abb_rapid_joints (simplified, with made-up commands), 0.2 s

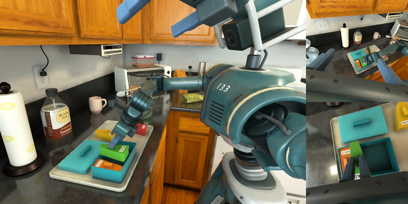R joints 85 7 -88 99 -126 95 94, 478 45 1033, 51 -4 -86, -8 -100 0, 12. L joints 39 98 29 120 -54 75 7, 302 277 1428, 75 -52 -41, -61 -79 -11, 110. Torso joints 453. Base. Camera 265 574 1398, 12 -94 -33, -99 -13 2
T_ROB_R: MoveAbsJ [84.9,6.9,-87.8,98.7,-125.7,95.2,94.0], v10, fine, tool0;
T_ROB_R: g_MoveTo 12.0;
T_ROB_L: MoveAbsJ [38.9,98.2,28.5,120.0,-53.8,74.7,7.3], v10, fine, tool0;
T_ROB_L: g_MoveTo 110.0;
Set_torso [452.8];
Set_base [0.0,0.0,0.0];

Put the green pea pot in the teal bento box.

T_ROB_R: MoveAbsJ [84.5,6.9,-88.2,98.3,-126.3,94.7,94.0], v10, fine, tool0;
T_ROB_R: g_MoveTo 8.5;
